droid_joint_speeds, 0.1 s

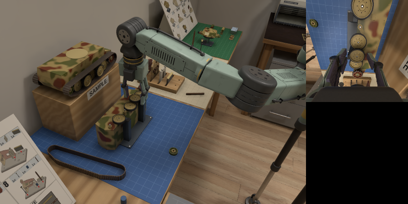R joints -54 103 84 72 -106 -98 -105, 804 153 138, -1 -9 -100, 100 -10 0, 56. Torso joints 618. Base. Camera 589 814 667, 17 -76 -63, -97 -25 4

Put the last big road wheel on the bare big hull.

[0.02, 0.06, -0.05, -0.06, -0.03, -0.08, 0.01, 0.53, 0.001, 0.000, 0.000, 0.00]
